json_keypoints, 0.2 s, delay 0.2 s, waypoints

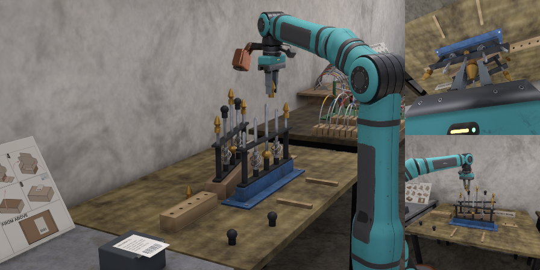R 561 -231 1136, 2 0 -100, -10 99 0, 25. Base. Camera -493 1232 1410, 67 -70 -23, -73 -68 -3
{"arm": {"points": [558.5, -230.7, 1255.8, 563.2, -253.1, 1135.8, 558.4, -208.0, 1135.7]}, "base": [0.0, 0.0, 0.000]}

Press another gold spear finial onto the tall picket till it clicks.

{"arm": {"points": [610.2, -271.1, 1265.7, 613.7, -281.1, 1145.8, 611.4, -261.2, 1145.7]}}
